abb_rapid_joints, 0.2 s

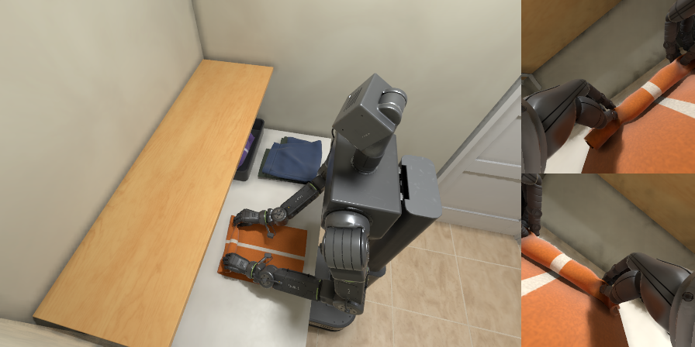R joints 0 11 -50 85 -81 -39 102, 453 7 30, 64 17 -75, 75 6 66, 0, tips 15 36 102, 18 50 106, 6 48 106, -11 40 102, -23 42 92. L joints -21 6 -5 96 -44 6 52, 445 162 31, 64 -17 -75, -75 7 -66, 0, tips 16 -36 103, 19 -50 108, 1 -44 106, -10 -38 102, -23 -40 91. Torso joints 840. Base. Camera 197 485 1134, 16 -57 -81, -97 -24 -3
T_ROB_R: MoveAbsJ [-0.4,11.3,-50.5,85.3,-81.2,-38.6,102.3], vmax, fine, tool0;
T_ROB_R: g_MoveTo 0.4;
T_ROB_R: Set_thumb [14.5,36.3,102.4];
T_ROB_R: Set_index [18.3,50.1,106.4];
T_ROB_R: Set_middle [6.2,48.4,106.4];
T_ROB_R: Set_ring [-10.7,39.7,101.7];
T_ROB_R: Set_little [-22.7,41.6,91.6];
T_ROB_L: MoveAbsJ [-20.6,5.6,-5.2,95.5,-44.1,5.9,51.5], vmax, fine, tool0;
T_ROB_L: g_MoveTo 0.0;
T_ROB_L: Set_thumb [16.3,-36.1,103.2];
T_ROB_L: Set_index [18.9,-49.9,107.5];
T_ROB_L: Set_middle [0.8,-44.2,106.1];
T_ROB_L: Set_ring [-10.1,-38.5,102.3];
T_ROB_L: Set_little [-23.4,-39.7,91.2];
Set_torso [840.2];
Set_base [0.0,0.0,0.0];

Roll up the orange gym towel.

T_ROB_R: MoveAbsJ [0.1,10.9,-50.2,84.8,-80.6,-38.3,101.8], vmax, fine, tool0;
T_ROB_R: g_MoveTo 0.0;
T_ROB_R: Set_thumb [19.3,69.9,78.9];
T_ROB_R: Set_index [15.5,23.3,92.6];
T_ROB_R: Set_middle [4.3,33.6,98.7];
T_ROB_R: Set_ring [-10.6,39.6,101.6];
T_ROB_R: Set_little [-22.6,41.6,91.6];
T_ROB_L: MoveAbsJ [-19.9,6.1,-5.8,95.1,-44.0,5.0,51.8], vmax, fine, tool0;
T_ROB_L: Set_thumb [19.5,-72.3,78.4];
T_ROB_L: Set_index [14.9,-17.6,91.2];
T_ROB_L: Set_middle [4.9,-30.4,98.4];
T_ROB_L: Set_ring [-10.1,-39.0,102.5];
T_ROB_L: Set_little [-23.3,-39.7,91.2];
Set_base [0.2,0.0,0.0];
